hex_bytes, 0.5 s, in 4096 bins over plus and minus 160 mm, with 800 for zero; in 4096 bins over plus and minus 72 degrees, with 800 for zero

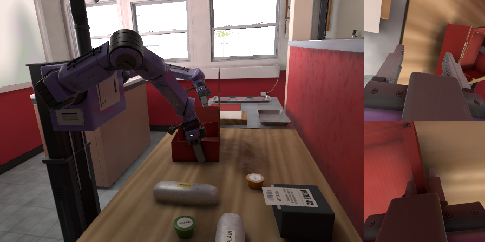R 52 424 906, 24 96 -12, -15 -8 -99, 17. L 117 341 1333, 20 82 -54, -13 -53 -84, 70. Base. Camera 1264, -2 29 96, 100 6 0

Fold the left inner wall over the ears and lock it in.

800800800800800800DDF7F69B2837800800800424800800800
